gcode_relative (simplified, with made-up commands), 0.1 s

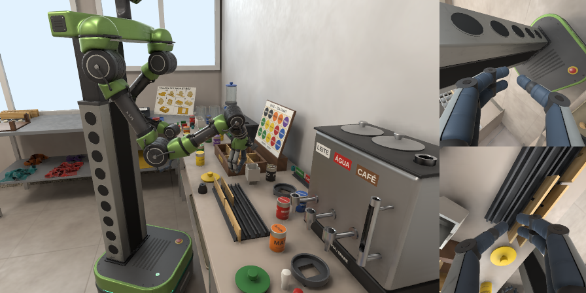R 553 -66 897, -7 -17 -98, -37 -91 19, 13, tips 0 -16 145, 12 14 147, -12 14 147. L 41 164 731, -49 -42 -77, 59 49 -64, 12, tips 0 15 145, 12 -14 146, -12 -14 147. Base. Camera 762 -1048 1358, -26 90 -34, 96 28 0

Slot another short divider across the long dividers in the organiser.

T1 G91 G1 X3.6 Y-22.8 Z-1.0 A0.0 B0.0 C-3.7 S12.6
T2 G91 G1 X0.0 Y0.0 Z0.0 A0.0 B0.0 C0.0 S12.2
